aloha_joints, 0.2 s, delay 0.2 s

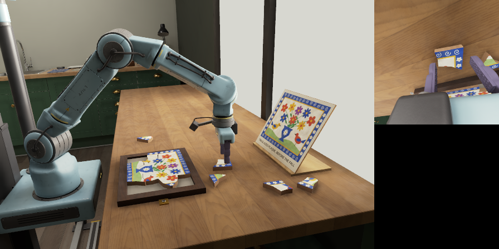R joints 24 40 13 84 -29 68 -17, 617 -156 41, 0 0 -100, -16 -99 0, 60. Torso joints 375. Base. Camera 358 -933 397, 18 94 -30, 98 -20 -5
[0.413, 0.693, 0.231, 1.463, -0.504, 1.184, -0.301, 0.83, 0.375, 0.000, 0.000, 0.000]

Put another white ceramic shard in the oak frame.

[0.412, 0.716, 0.227, 1.485, -0.493, 1.127, -0.278, 0.68, 0.375, 0.000, 0.000, 0.000]
